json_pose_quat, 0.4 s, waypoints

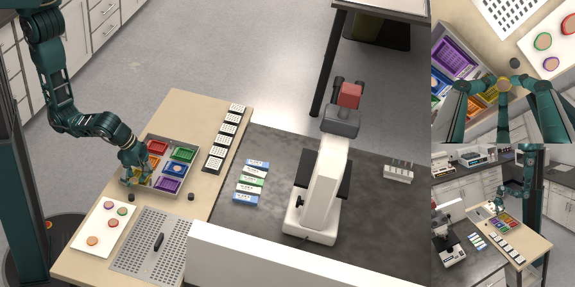R 313 -234 949, 0 -1 -100, -98 17 0, 29, tips 0 -22 152, 20 12 152, -20 12 152. Base. Camera 240 -1376 2136, 22 72 -66, 97 -22 8
{"arm": {"position": [0.313, -0.234, 0.949], "rotation": [0.005, 0.643, -0.766, 0.004], "gripper": 0.029, "thumb": [0.000, -0.022, 0.152], "index": [0.020, 0.012, 0.152], "middle": [-0.020, 0.012, 0.152]}, "base": [0.000, 0.000, 0.000]}

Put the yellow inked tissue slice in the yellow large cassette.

{"arm": {"position": [0.336, -0.184, 0.949], "rotation": [-0.001, 0.646, -0.763, 0.000], "gripper": 0.015, "thumb": [0.000, -0.017, 0.150], "index": [0.014, 0.008, 0.150], "middle": [-0.014, 0.008, 0.149]}}
